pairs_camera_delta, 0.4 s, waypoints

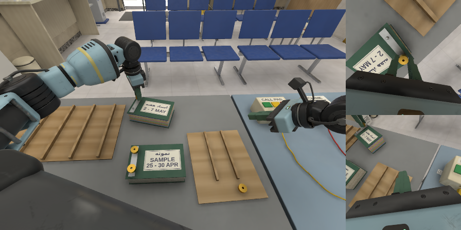R 274 4 485, -47 3 88, 76 -50 42, 0. L -159 -89 650, -1 67 74, -45 -66 60, 25. Base. Head 18 48. Camera 505, 0 -67 -74

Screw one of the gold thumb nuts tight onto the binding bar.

R: position x=+0 y=+0 z=+0 grip=+1 | L: position x=+0 y=+1 z=+1 rotation rx=+0.0 ry=+7.6 rz=+8.6 grip=-5 | base forward=+0 left=+0 turn_left=+0.0
